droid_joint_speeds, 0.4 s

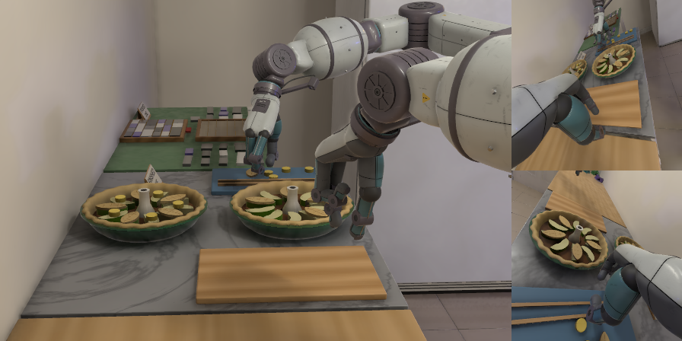R joints 144 70 -115 101 120 -52 -44, 718 -354 55, 0 0 -100, 45 89 0, 21, tips 24 29 134, 25 87 136, 9 54 93. L joints 146 66 -104 122 104 -52 -7, 637 180 146, 0 0 -100, -49 87 0, 14, tips 21 -34 153, 23 -83 155, 8 -54 93. Torso joints 291. Camera 825 1078 513, -6 -95 -30, -100 6 0

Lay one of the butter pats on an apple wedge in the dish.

[0.05, 0.25, -0.05, -0.15, 0.04, -0.14, -0.18, 0.82, 0.000, 0.000, 0.000, 0.000, 0.000, 0.000, 0.000, 0.000, 0.000, 0.00, 0.00, 0.00, 0.00, 0.00, 0.00, 0.00, 0.88, 0.000, 0.000, 0.000, 0.000, 0.000, 0.000, 0.000, 0.000, 0.000, 0.000]
